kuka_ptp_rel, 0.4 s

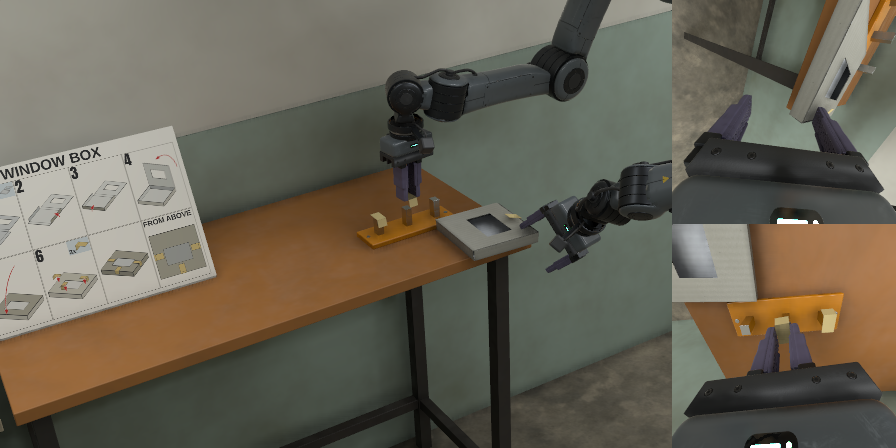R joints 17 7 -3 84 30 -101 59, 523 -319 885, 2 -2 -100, 100 5 2, 19. L joints 37 23 -89 84 -19 -11 -52, 364 -106 798, 13 -74 -66, 11 -66 75, 86. Torso joints 523. Base. Camera 1454 1162 1709, -41 -79 -45, -86 50 -9

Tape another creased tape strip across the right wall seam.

R: PTP_REL {A1 -6.03, A2 0.04, A3 0.19, A4 7.91, A5 -12.35, A6 1.33, A7 -19.50}
R: GRIP(15.7)
L: PTP_REL {A1 0.04, A2 -0.04, A3 0.02, A4 -0.07, A5 -0.02, A6 0.03, A7 0.00}
L: GRIP(85.7)
